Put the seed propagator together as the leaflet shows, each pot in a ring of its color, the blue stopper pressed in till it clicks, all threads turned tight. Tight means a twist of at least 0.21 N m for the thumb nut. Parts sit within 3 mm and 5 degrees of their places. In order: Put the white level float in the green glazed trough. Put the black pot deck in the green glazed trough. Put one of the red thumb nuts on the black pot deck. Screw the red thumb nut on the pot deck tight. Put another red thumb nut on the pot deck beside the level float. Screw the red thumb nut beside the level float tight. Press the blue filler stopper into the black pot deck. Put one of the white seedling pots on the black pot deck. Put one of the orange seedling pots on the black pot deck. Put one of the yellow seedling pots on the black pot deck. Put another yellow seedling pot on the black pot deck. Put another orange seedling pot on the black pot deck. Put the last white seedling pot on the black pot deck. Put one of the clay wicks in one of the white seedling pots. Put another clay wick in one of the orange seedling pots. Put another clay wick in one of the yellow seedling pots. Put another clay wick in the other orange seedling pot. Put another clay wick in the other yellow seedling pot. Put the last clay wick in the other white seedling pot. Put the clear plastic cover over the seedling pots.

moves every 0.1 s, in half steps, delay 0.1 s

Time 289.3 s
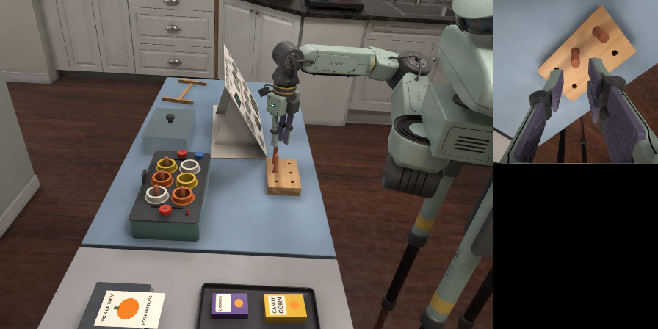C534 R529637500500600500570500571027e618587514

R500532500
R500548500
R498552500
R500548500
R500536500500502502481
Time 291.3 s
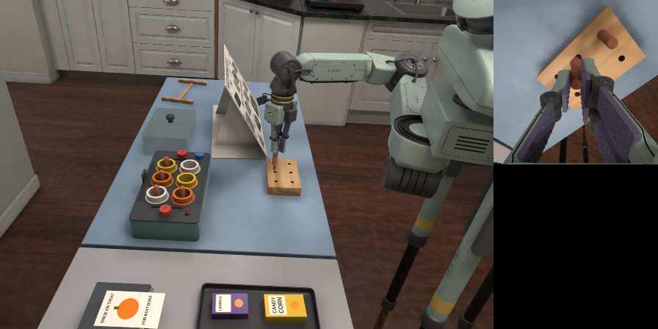C534 R528642499500600500570500571010e617590515

R430464469
R414474460
R410480459
R410482459500498502500
R412484459
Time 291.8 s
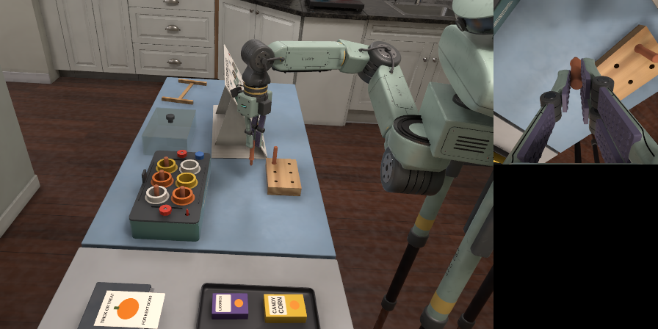C534 R507634489501600500570499571010e595582515

R410484457
R410482459
R412482461
R410482459
R412484461500498502500
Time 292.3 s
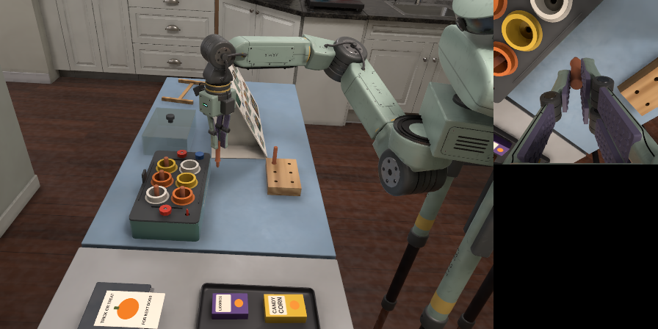C534 R483629478501600500570499572010e569579509

R417484462
R430488469
R451492477
R476496491
R494498499
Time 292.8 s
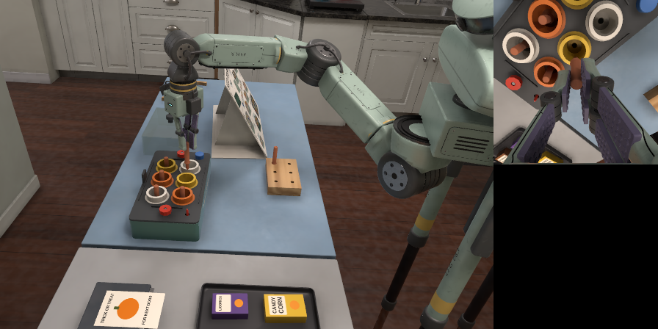C534 R464626469501600500569500572010e549578498

hold
hold
hold
R500524500
R500550500
R498570500
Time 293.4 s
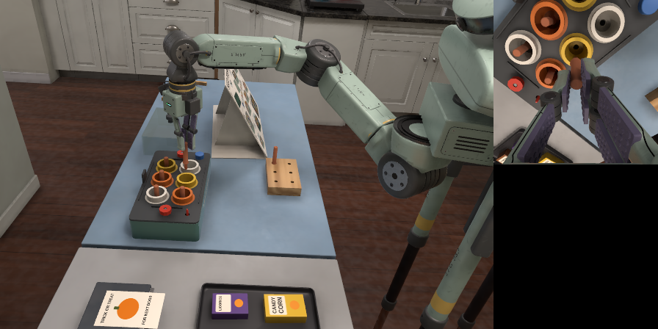C534 R464629469500600500569500572010e549581499

R500572500
R500562500
R500548500e498528511
R500538500
R500536500500500500510
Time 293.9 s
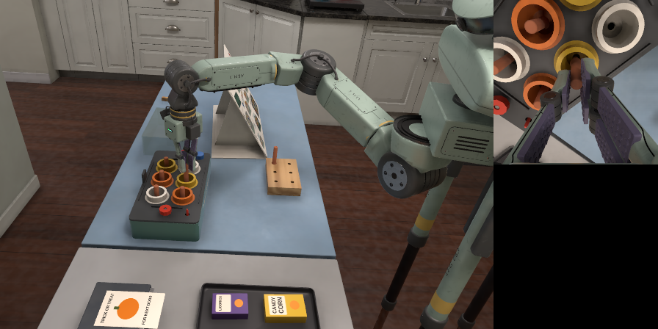C534 R464644469500600500569500572010e548587501

R500524500
R500510500
hold
hold
hold
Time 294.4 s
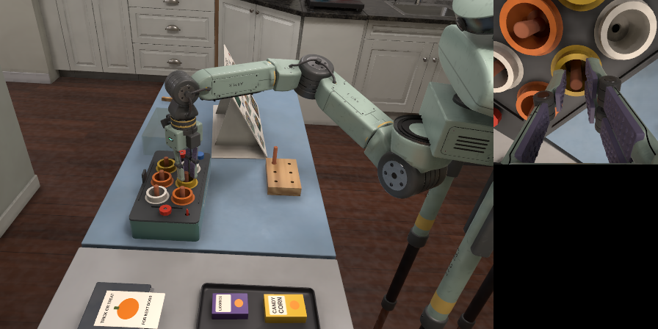C534 R464650469500600500569500572021e548590502

R500476500
R504454501500500500505
R518448511
R535458523
R557470537
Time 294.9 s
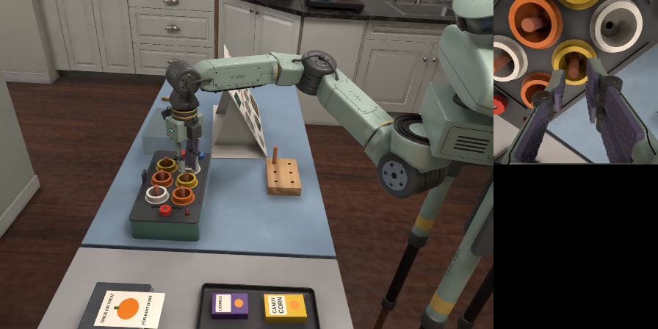C534 R465642470500600500569500572025e550586502

R571482549
R580492553
R585498556
R587500556500502498500
R589500557
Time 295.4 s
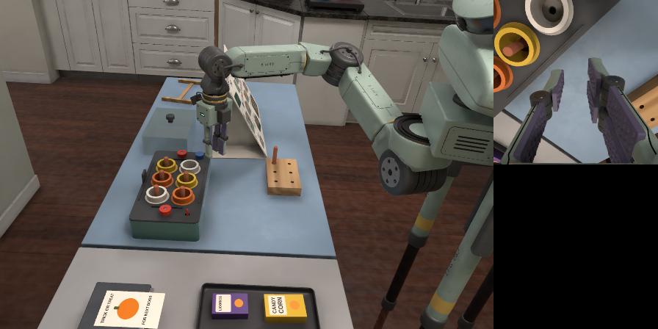C534 R485638483499600500569500572026e571583511

R589500557
R589500557
R587500558
R585500556500502500500e593514504
R587500556e592518500
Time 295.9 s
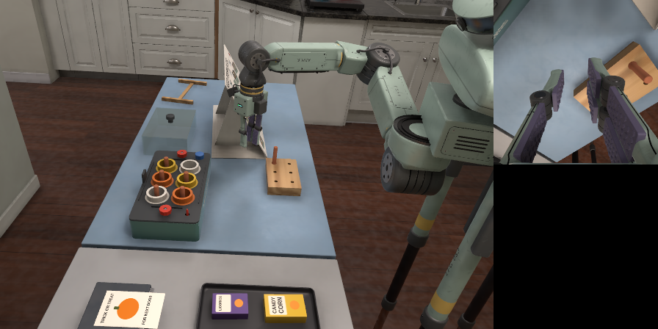C534 R509637499500600500570500572026e598584516

R584500554
R569500547
R547500531500500498500
R526500517
hold
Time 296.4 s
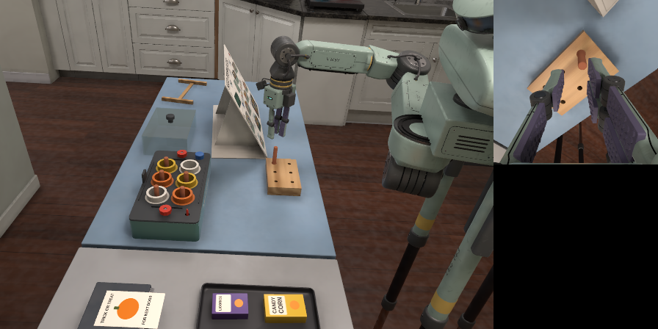C534 R528637511499600500570501571026e619588514

hold
hold
R500516500
R500534500
R500548498
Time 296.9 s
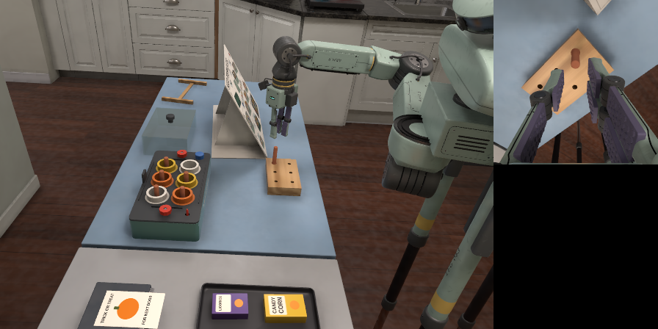C534 R530640512500600500570500571026e619589514

R498554498
R500548500
R500534500500500500482
R500518500
R500508500
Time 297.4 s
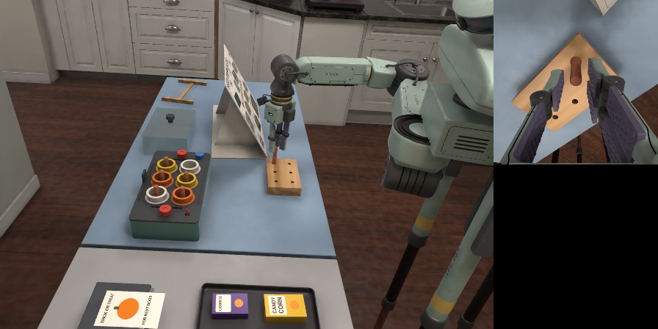C534 R529651512500600500570500571026e620593516

hold
hold
hold
hold
R500500500500500500496
